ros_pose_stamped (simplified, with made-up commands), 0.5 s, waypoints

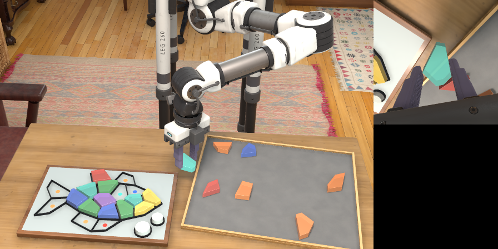R 668 -44 81, 1 -3 -100, -71 71 -2, 39. Base. Camera 1680 18 946, -80 -5 -60, -6 100 0
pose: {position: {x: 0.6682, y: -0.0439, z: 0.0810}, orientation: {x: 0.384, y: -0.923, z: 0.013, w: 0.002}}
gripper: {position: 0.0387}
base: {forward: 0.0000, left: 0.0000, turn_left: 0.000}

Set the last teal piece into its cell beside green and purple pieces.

pose: {position: {x: 0.7259, y: -0.1706, z: 0.0710}, orientation: {x: 0.202, y: -0.979, z: 0.034, w: -0.001}}
gripper: {position: 0.0305}
base: {forward: -0.0007, left: 0.0001, turn_left: 0.001}
